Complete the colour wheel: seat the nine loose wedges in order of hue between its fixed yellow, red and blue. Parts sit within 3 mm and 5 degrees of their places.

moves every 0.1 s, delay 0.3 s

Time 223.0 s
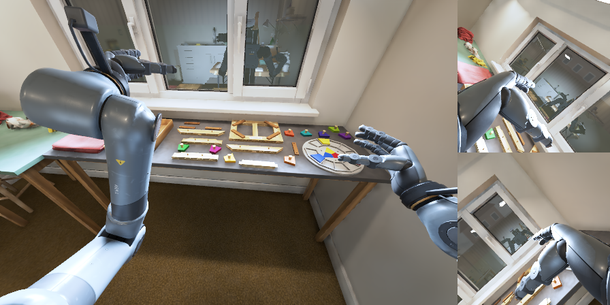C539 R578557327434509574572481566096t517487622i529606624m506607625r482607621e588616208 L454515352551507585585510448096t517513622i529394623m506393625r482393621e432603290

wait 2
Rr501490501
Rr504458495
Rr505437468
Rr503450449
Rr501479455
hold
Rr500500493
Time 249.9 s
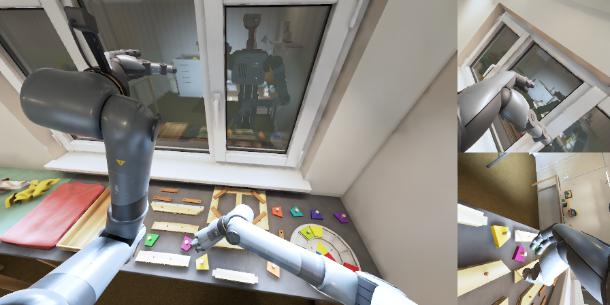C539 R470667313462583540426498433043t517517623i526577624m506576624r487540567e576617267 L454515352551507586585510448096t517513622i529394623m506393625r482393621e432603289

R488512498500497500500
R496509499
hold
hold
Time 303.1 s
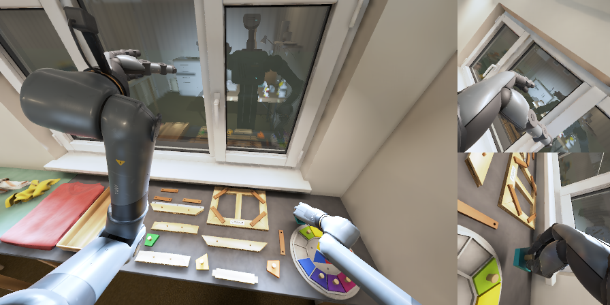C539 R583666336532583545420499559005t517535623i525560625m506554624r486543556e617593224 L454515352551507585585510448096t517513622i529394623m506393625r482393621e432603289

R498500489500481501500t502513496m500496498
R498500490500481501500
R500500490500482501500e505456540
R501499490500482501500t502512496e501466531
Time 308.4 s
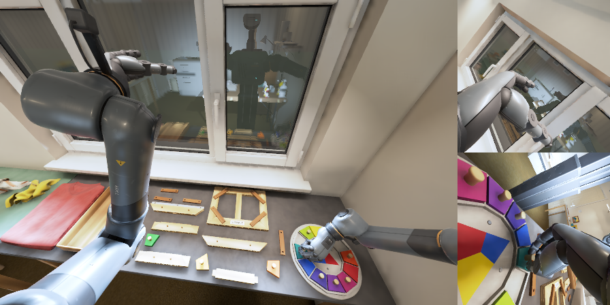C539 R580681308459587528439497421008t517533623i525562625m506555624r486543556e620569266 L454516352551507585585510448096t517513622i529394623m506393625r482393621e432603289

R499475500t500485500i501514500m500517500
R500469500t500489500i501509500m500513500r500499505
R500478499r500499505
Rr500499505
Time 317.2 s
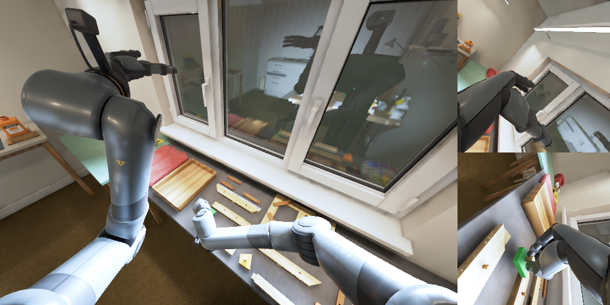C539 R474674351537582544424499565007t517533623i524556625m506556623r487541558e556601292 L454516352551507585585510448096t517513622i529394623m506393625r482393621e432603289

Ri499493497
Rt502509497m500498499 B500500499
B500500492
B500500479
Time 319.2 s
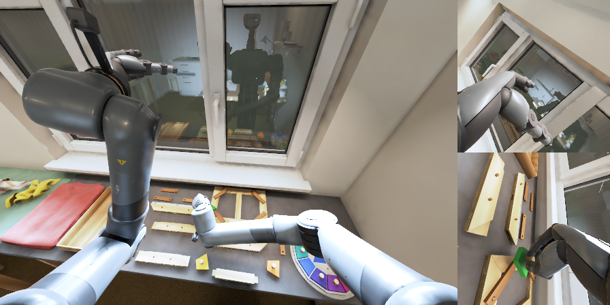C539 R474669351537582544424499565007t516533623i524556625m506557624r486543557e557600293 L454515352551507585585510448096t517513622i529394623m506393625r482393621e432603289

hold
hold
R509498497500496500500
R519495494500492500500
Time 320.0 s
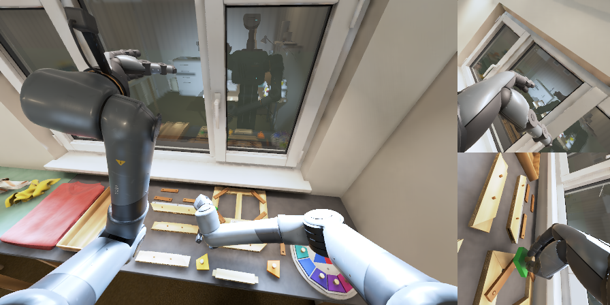C539 R479668349534582547419500559007t516533623i524556625m506557624r486543557e568598293 L454516352552507585585510448096t517513622i529394623m506393625r482393621e433603289

R548493487500481500500t502515495i499490496e557471486
R549494486500481500500t503516495i499489496m500494497
R549495486500481500500
R549497487501481500500
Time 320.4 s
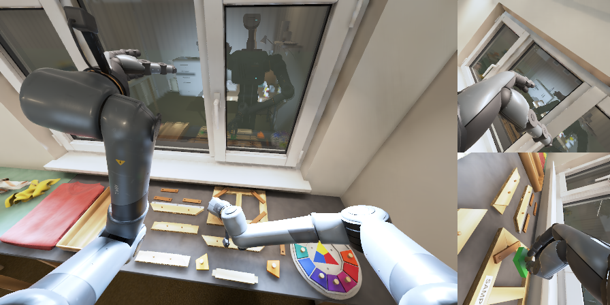C539 R496665344521582554408498538007t516533623i524556625m506556624r486543557e592588289 L454516352552507585585510448096t517513622i529394623m506393625r482393621e432603289

R549498488501481500500m500495498
R549499487500480500500
R549500487500480500500
R550501487500481500500t502514495i499490496
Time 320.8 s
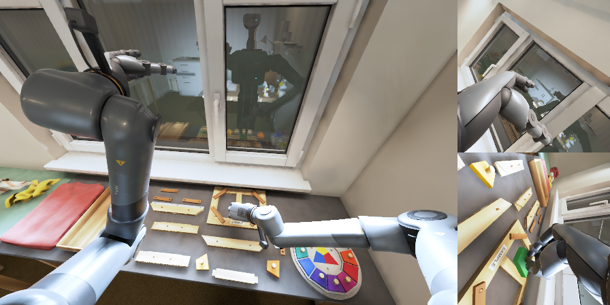C539 R517663338505581558401498511007t517533623i524556625m506556623r486543557e611579277 L454516352552507585585510448096t517513622i529394623m506393625r482393621e432603289

R550502487500481500500
R549503488501481501500
R549505489501481501500
R549506488501481500500
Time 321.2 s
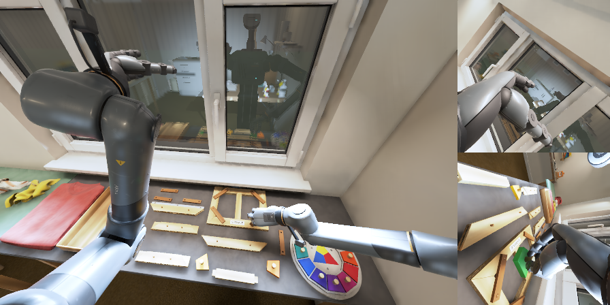C539 R537662332488581557402498482007t517533623i524556625m506556624r486543557e621575261 L454516352552507585585510448096t517513622i529394623m506393625r482393621e432603289

R548506488501481500500
R548507489501481500500t502516495
R548509489501482500500
R547511489500482499500
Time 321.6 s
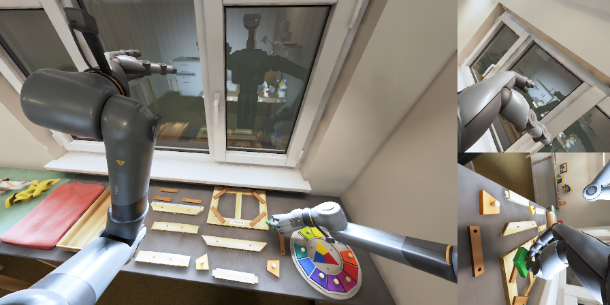C539 R557664327471580552411497455007t517533623i524556625m506556624r486543557e624572254 L454516352552507585585510448096t517513622i529394623m506393625r482393621e432603289

R541516490500484499500
R532520493500487500500
R519522496500492500500
R508518499500496499500t502515496
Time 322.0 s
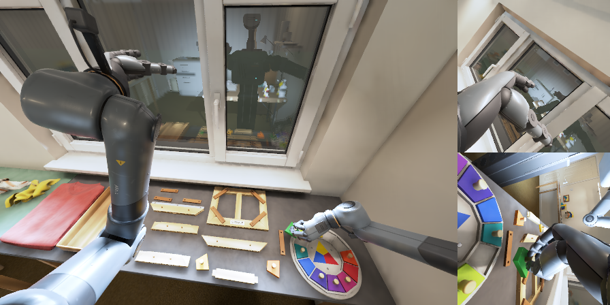C539 R577668321457579543426497432006t516533623i524556625m506556624r486543557e623573255 L454516352551507585585510448096t517513622i529394623m506393625r482393621e432603289

R501511499500499499500t502512497i499491497m500497499
Rt502510497i499493497m500498499
R500500500t502509497
hold
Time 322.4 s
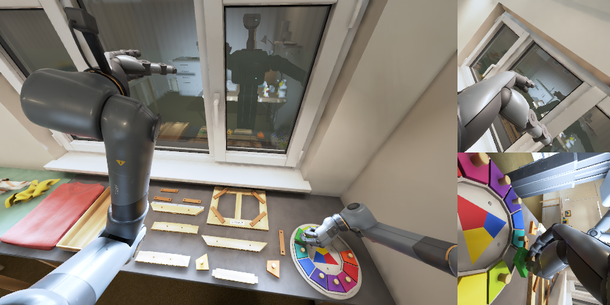C539 R584676319453579538434497425007t516533623i524556625m506556624r486543557e620579258 L454516352551507585585510448096t517513622i529394623m506393625r482393621e432603289

hold
Rt502511497m500497499
R500503500i499492498
R501508500501499501500
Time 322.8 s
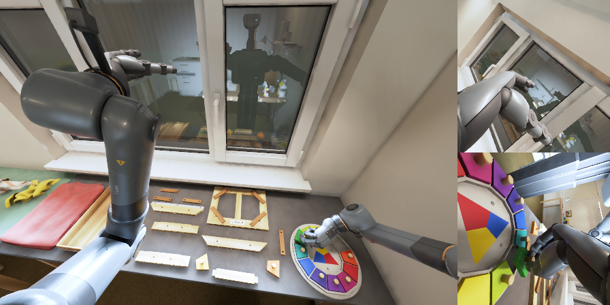C539 R584676319453579539434497425007t517532623i524556624m506556624r486543557e620579258 L454516352551507585585510448096t517513622i529394623m506393625r482393621e432603289

R501511500501498502500
R501509500i499492497
R502505499
R502502498t501510498
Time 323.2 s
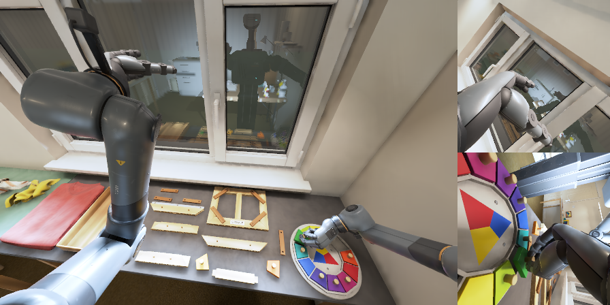C539 R584679319451578539435497424007t517533623i524556625m506557624r486543557e619581259 L454516352551507585585510448096t517513622i529394623m506393625r482393621e432603289

R503501497m500498499
R504500497t501510497i499493497
R503500498500500498500t502509497
R500501501498500496500t502508497i500494497
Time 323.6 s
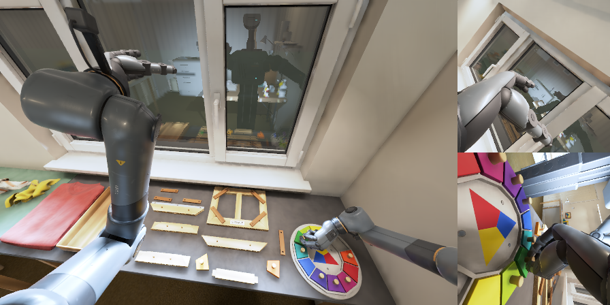C539 R585681318451578539435497424007t516532624i524556625m506556624r486543557e618583259 L454516352551507585585510448096t517513622i529394623m506393625r482393621e432603289

R498502502496500494500t502508498i500494498
R497503502496500494500t502509498i499493498
R497502501497500496500t501511497m500497499
R499501501t502512496i499491497m500496498
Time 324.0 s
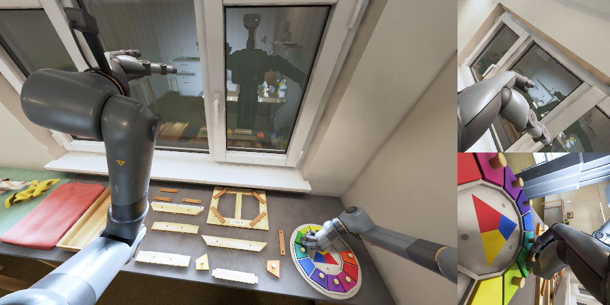C539 R585681318455582536435498424007t517532623i524556624m506557624r486543557e619581260 L454516352551507585585510448096t517513622i529394623m506393625r482393621e432603289

Rm500495498
hold
Rt502512496
Rt502513496
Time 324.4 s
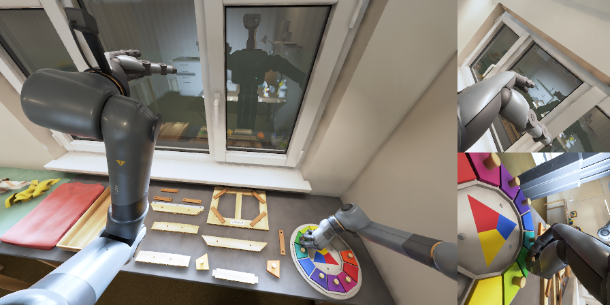C539 R585682319458584534435498424007t516533623i524556625m506557624r486543557e618581261 L454516352551507585585510448096t517513622i529394623m506393625r482393621e432603289

Rm500495497 Lr501508501
Ri499491496 Lr503537497
Lr505562472
Lr504552452
Lr501526456
hold
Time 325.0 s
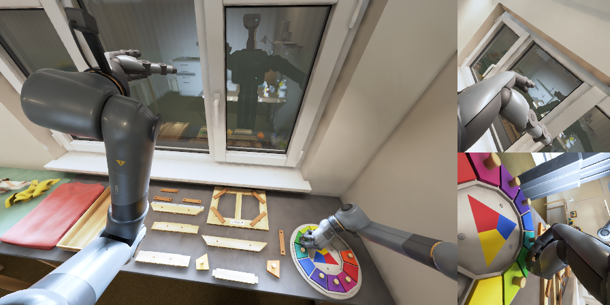C539 R585682319458584534435498424007t516533623i524556624m506557624r486543557e618581261 L454516352551507585585510448096t517513622i529394623m506393625r486435615e432603289

Lr500502492
Lr500500495
Rt501507498i500495498m500497499 Lr500499496
R500500500t501500500i500499500m500499500
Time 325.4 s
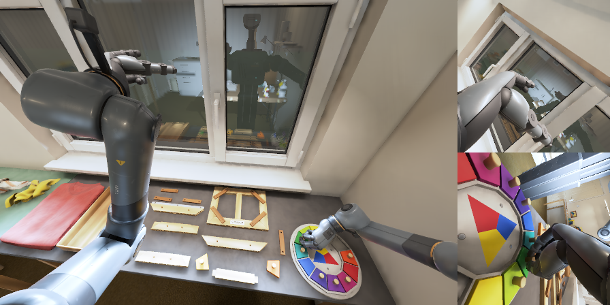C539 R585682319458584534435498424007t516533623i524556624m506557624r486543557e618581261 L454516352551507585585510448096t517513622i529394623m506393625r487461571e432603289

R500499500t500499500i500501500m500501500
R500498500t500499500i500501500m500502500
R500497500t500498500i500502500m500503500
R500496500t500498500i500503500m500503500
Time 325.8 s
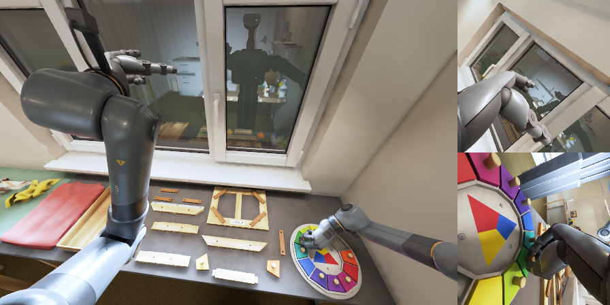C539 R585682319458584534435498424009t516531623i524557625m506558624r486543557e618581261 L454516352551507585585510448096t517513622i529394623m506393625r487460567e432603289

R500493500t500492500i501512500m500509500r500499504
R500489500t500487500i501514500m500514500r500498506
R500481500i501514500m500514500r500498507
R500471500t501494500r500499505
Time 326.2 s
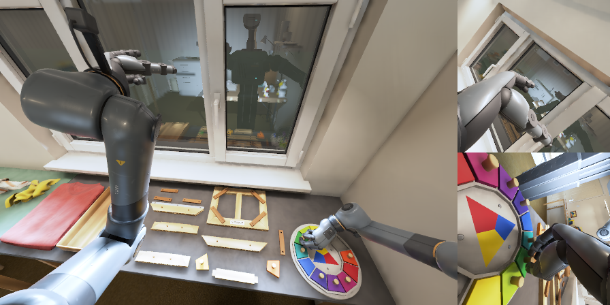C539 R585680319458584534435499424018t516528623i525562625m506563624r487542558e619580260 L454516352551507585585510448096t517513622i529394623m506393625r487460567e432603289

R500472500r500500504
R499485499
Ri500501500
hold
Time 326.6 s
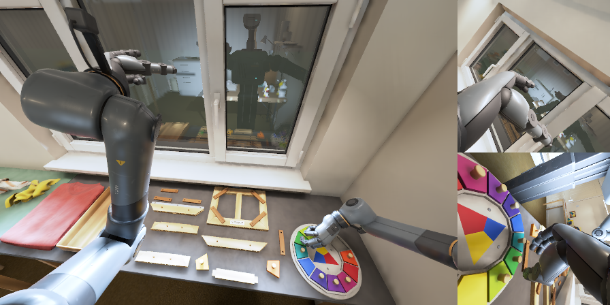C539 R585670319458584535435499424042t517518623i526576625m506576624r487540565e622572258 L454516352551507585585510448096t517513622i529394623m506393625r487460567e432603289

hold
R499500500
R493500499499500500500
R483499498497499501500
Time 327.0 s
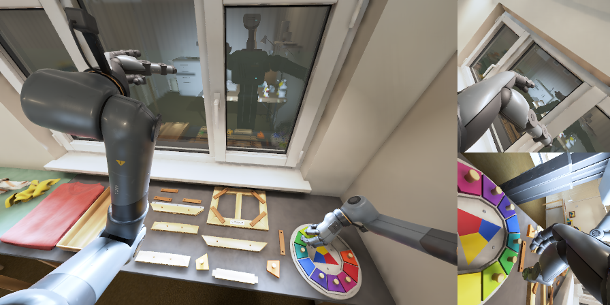C539 R585669318458584534435498424043t517517623i526576625m506577624r487541566e622572258 L454516352551507585585510448096t517513622i529394623m506393625r487460567e432603289

R472498496496499501500e498508500
R463497495495499500500e497514496
R454494493495500500500e497516495
R449489493495501500500e496517495
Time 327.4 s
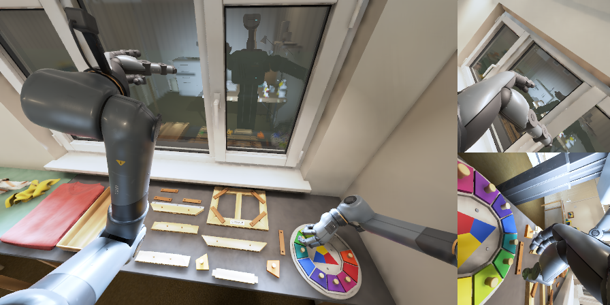C539 R578669318457585531436495424043t517517623i526576625m506576624r487541566e622573258 L454516352551507585585510448096t517513622i529394623m506393625r487460567e432603289

R446484493496502500500e495520493
R447478495497503499500e494522490
R451473497499506497500e493523488
R457468501501510497500e493523485
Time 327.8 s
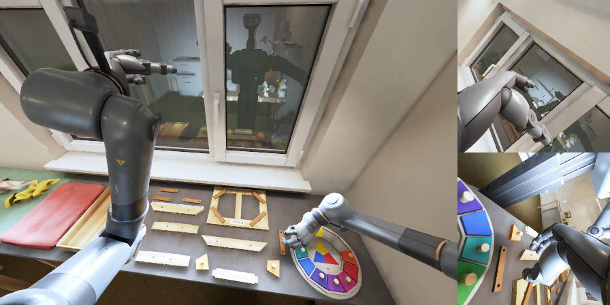C539 R557664315458587526435491425043t517517623i526577625m506577624r487541566e620581256 L454515352551507585585510448096t517513622i529394623m506393625r487460567e432603289

R464464505503514497500e492524482
R474461508505518497500e492523480
R484459512506522498500e492520478
R494459514507525499500e491519477
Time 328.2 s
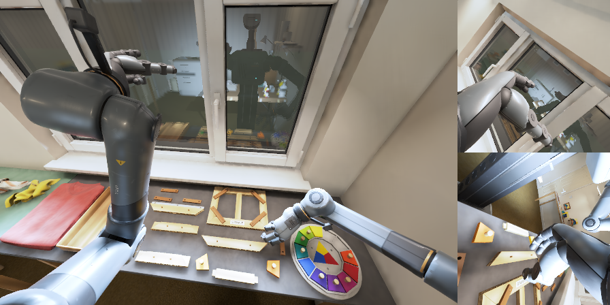C539 R538651316466588533425495434043t517517623i526577625m506577624r487541566e617591250 L454516352551507585585510448096t517513622i529394623m506393625r487460567e432603289

R503460515507526500500e491517476
R510462514507527501500e491515477
R514464513507526502500e492512478
R517469511507523502500e493509481
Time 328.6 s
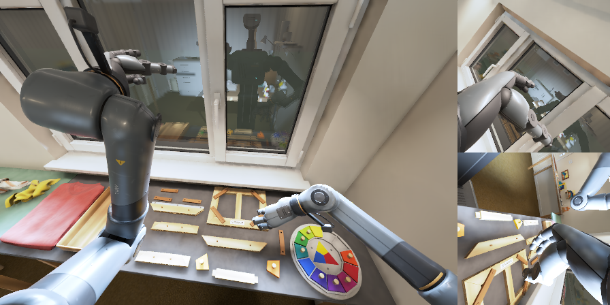C539 R535634322483585551407502464043t517517623i526577625m506577624r487541566e614599240 L454516352551507585585510448096t517513622i529394623m506393625r487460567e432603289

R517474509506520502500e494507483
R515480506505516502500e495506487
R511486504504512501500e497504490
R506492502502507501500
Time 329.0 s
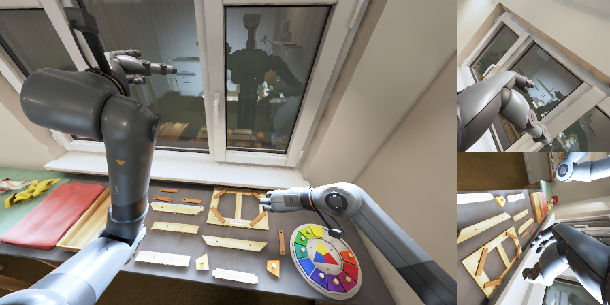C539 R542620328501579562400502499043t517517623i526577625m506577624r487541566e611603232 L454516352551507585585510448096t517513622i529394623m506393625r487460567e432603289

hold
hold
R500500500 Lm500501500
L501503501499501503500t500494502i499506501m500506500
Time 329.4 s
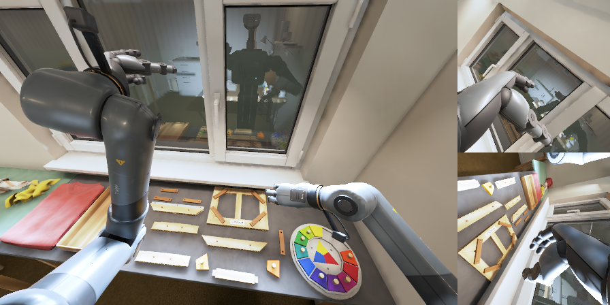C539 R546616329507577564401500511043t517517623i526577625m506577624r487541566e610604229 L454515352551507585585510448096t517513622i529394623m506393625r487460567e432603289

L502506502497502507500t500489502i499511501m500512500
L503510503495502510500t500488501i499511500m500512500
L504512503494503513500t500488500i499512500m500512500
L505515504493504515500t500490499i499513500m500512500
L505517504493505517500t500489500i499513500m500512500
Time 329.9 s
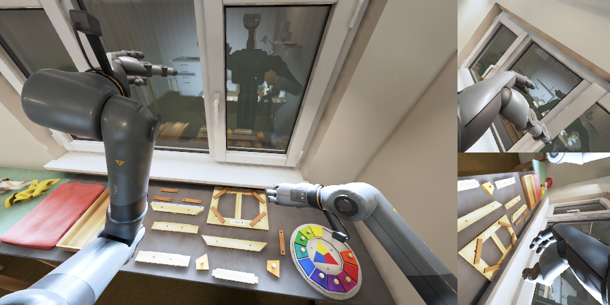C539 R546616329507577564401500511043t517517623i526577625m506577624r487541566e610604229 L454517353552513584583514446086t517505624i528403625m506402625r487460567e430603289

L505517504493506517500t500487500i499511500m500512500
L505517503493507517500t500491500i500502500m500502500r500500499
L505517502493507517500t499500500i500501500m500501500e483495497
L504518501493507517500t500498500i500502500m500503500
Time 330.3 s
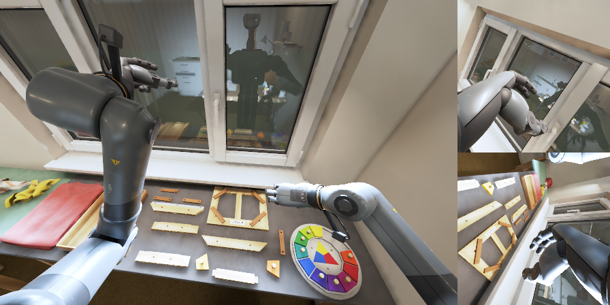C539 R546616329507577564401500511043t517517623i526577625m506577624r487541566e610604229 L457525354552533579575526439056t517491624i527419625m506417625r487460567e425602288

L504518501493507517500t500494499i500505499m500505499
L504518501493508517500t501482497i499509499m500509498r500500497
L504519501494508517500t500499500i500501500m500501500r500500501
L503519500494509516500i500497501r500500501
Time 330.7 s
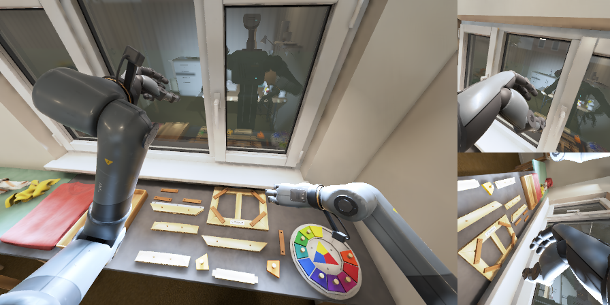C539 R546616329507577564401500511043t517517623i526577625m506577624r487541566e610604229 L459533355549554569560537429047t517485624i526423625m506422625r487460566e419600287

L503519499494510516500
L502519498494510516500
L502520498494510516500
L503520498494510516500
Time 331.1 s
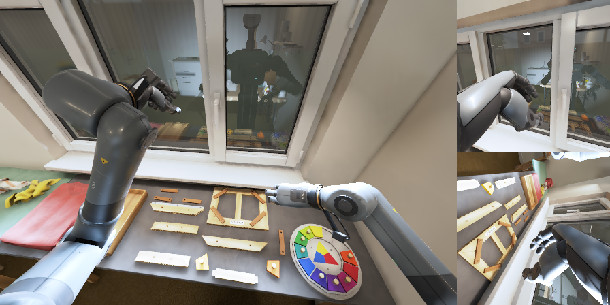C539 R546616329507577564401500511043t517517623i526577625m506577624r487541566e610604229 L460542355541571557541542419040t517481623i526425625m506424624r487460566e414599285

L503520497495511515500
L502520496495512514500
L501520496495512514500
L501520495495512514500
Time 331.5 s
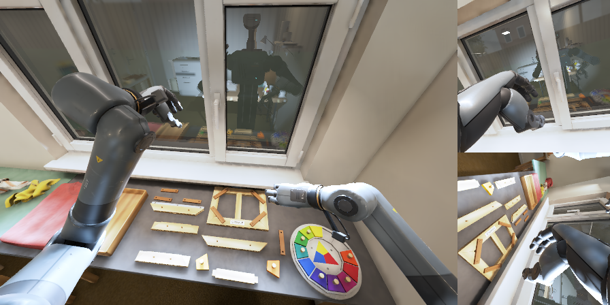C539 R546616329507577564401500511043t517517623i526577625m506577624r487541566e610604229 L461551354530584545517542411042t517482623i526424625m506424624r487460566e409598283

L501521495495513514500
L501522494495514514500
L501522494496514513500
L501522493496514513500
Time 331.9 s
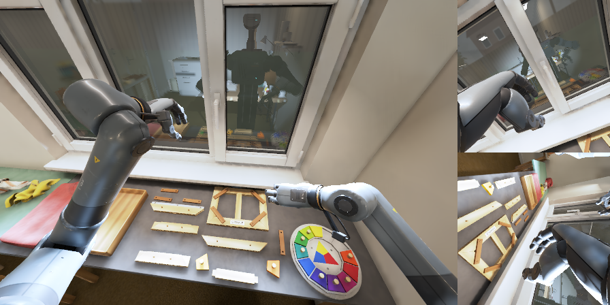C539 R546616329507577564401500511043t517517623i526577625m506577624r487541566e610604229 L461560351518592535493536407042t517482623i526424625m506424624r487460566e405597281

L501523493496514512500
L500523493496515512500
L500523492496516511500
L500523491496516511500
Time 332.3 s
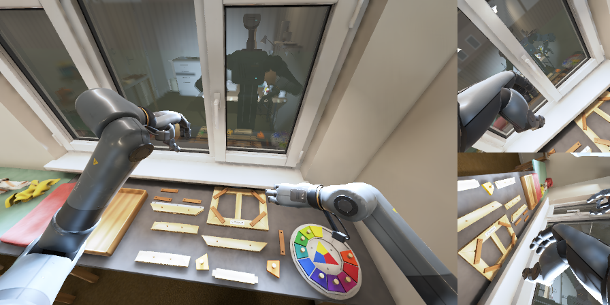C539 R546616329507577564401500511043t517517623i526577625m506577624r487541566e610604229 L461570348506596526467527410042t517482623i526424625m506424624r487460566e402597277

L500523491497516510500
L500524491497517510500
L500524490497517509500
L500525490497517508500
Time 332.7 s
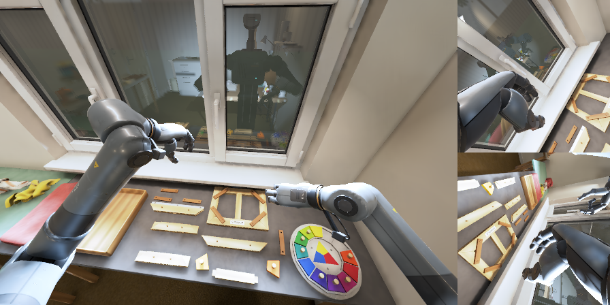C539 R546616329507577564401500511043t517517623i526577625m506577624r487541566e610604229 L461580345494598521443514419042t517482623i526424625m506424624r487460566e398597273

L500525489497518508500
L500525489498518507500
L500525489498518507500
L500525488498518506500
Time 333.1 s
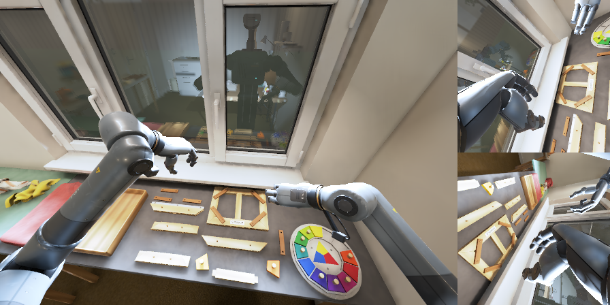C539 R546616329507577564401500511043t517517623i526577625m506577624r487541566e610604229 L461591341486597520423502436042t517482623i526424625m506424624r487460566e395597268

L500525488498519505500
L500526487498519504500
L500526487499519504500
L500526486499519503500
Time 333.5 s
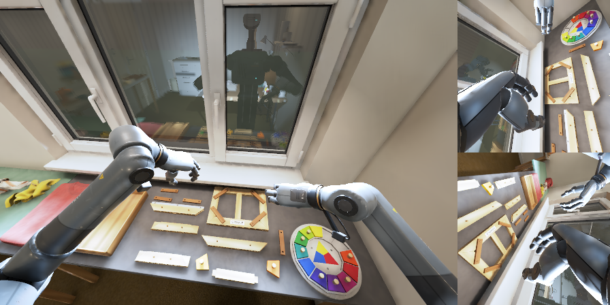C539 R546616329507577564401500511043t517517623i526577625m506577624r487541566e610604229 L461601336482596522409492459042t517482623i526424625m506424624r487460566e393598263

L501526486499519502500
L501527486500519502500
L501528485500520501500
L501528485500520500500
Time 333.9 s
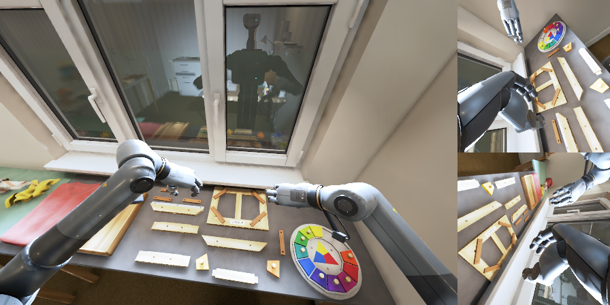C539 R546616329507577564401500511043t517517623i526577625m506577624r487541566e610604229 L461613330484595525402487486042t517482623i526424625m506424624r487460566e391599257

L502528484500520499500e499505485
L502528484501519498500
L502528484501519497500
L502528483501519496500
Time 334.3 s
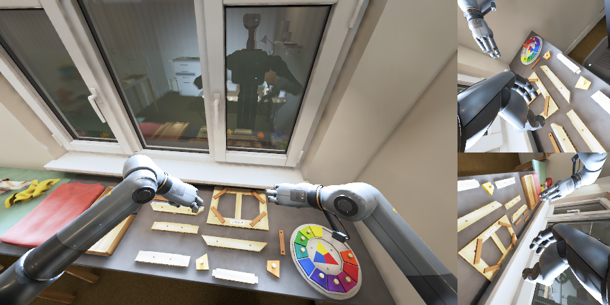C539 R546616329507577564401500511043t517517623i526577625m506577624r487541566e610604229 L462625324490595530402485515042t517482623i526424625m506424624r487460566e389600251

L502529482502519495500
L503530482502519495500
L503530482502519494500
L503530482503518493500
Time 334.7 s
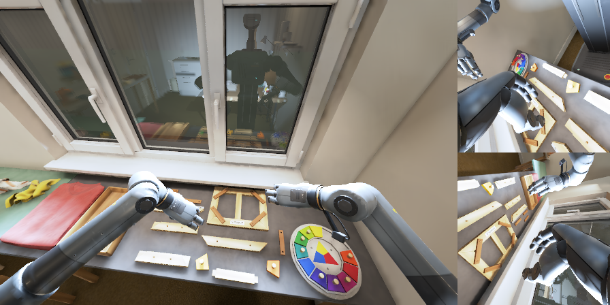C539 R546616329507577564401500511043t517517623i526577625m506577624r487541566e610604229 L463637317504595532410489542042t517482623i526424625m506424624r487460566e389601245

L504531481503518492500
L504531480503518492500
L504531480504517491500
L504531480504516490500
